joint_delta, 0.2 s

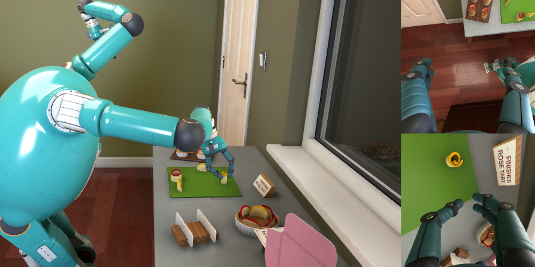R joints 93 56 -68 104 59 -91 97, 572 -189 76, 36 -21 -91, 80 -44 41, 16, tips 0 -18 146, 12 16 147, -12 16 147. L joints 152 24 67 119 52 115 126, 244 429 416, 35 -14 -93, -38 -92 0, 126, tips 0 75 145, 12 -74 147, -12 -74 147. Torso joints 411. Base. Camera 15 -1357 634, 35 89 -30, 94 -35 5

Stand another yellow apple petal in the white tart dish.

R520464485483507489432501t500500500i500501500m500500500 B500500500
